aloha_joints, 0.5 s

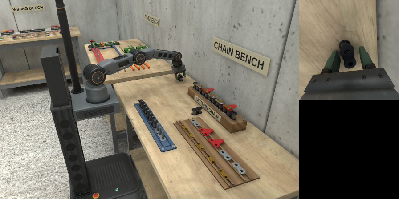R joints -14 75 32 0 57 112, 734 174 29, 27 7 -96, 96 -14 26, 54. Torso joints 539. Base. Camera -35 -1404 770, 27 84 -47, 95 -32 -4
[-0.252, 1.301, 0.562, 0.002, 0.998, 1.949, 0.57, 0.539, 0.000, 0.000, 0.000]

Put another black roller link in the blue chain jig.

[-0.252, 1.308, 0.555, 0.002, 0.998, 1.950, 0.23, 0.539, 0.000, 0.000, 0.000]
